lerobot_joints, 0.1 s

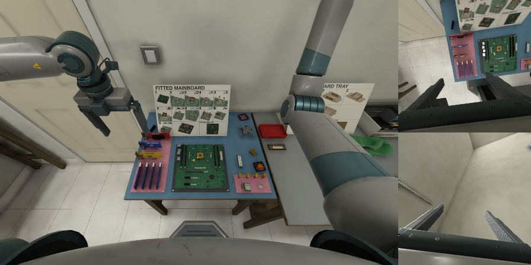R joints 68 12 4 83 49 79 -52, 499 -524 799, -63 -61 48, -16 -50 -85, 128. L joints 105 56 -96 133 -79 89 -103, 443 253 325, 0 0 -100, 0 -100 0, 128. Torso joints 804. Base. Head 0 52. Camera 132 0 722, 61 0 -79, 0 -100 0
{"right_j1.pos": 68.5, "right_j2.pos": 12.1, "right_j3.pos": 3.7, "right_j4.pos": 83.0, "right_j5.pos": 48.9, "right_j6.pos": 79.3, "right_j7.pos": -52.4, "right_grip.pos": 100, "left_j1.pos": 105.3, "left_j2.pos": 55.6, "left_j3.pos": -96.3, "left_j4.pos": 133.0, "left_j5.pos": -79.4, "left_j6.pos": 88.6, "left_j7.pos": -103.1, "left_grip.pos": 100, "t1.pos": 804.1, "forward.pos": 0.0, "left.pos": 0.0, "turn_left.pos": 0.0, "pan.pos": -0.1, "tilt.pos": 51.9}

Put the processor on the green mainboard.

{"right_j1.pos": 60.4, "right_j2.pos": 21.3, "right_j3.pos": -7.1, "right_j4.pos": 91.0, "right_j5.pos": 52.3, "right_j6.pos": 67.3, "right_j7.pos": -58.6, "right_grip.pos": 100, "left_j1.pos": 105.2, "left_j2.pos": 55.5, "left_j3.pos": -96.3, "left_j4.pos": 133.1, "left_j5.pos": -79.5, "left_j6.pos": 88.5, "left_j7.pos": -103.0, "left_grip.pos": 100, "t1.pos": 805.2, "forward.pos": 0.0, "left.pos": 0.0, "turn_left.pos": 0.0, "pan.pos": 0.0, "tilt.pos": 51.9}
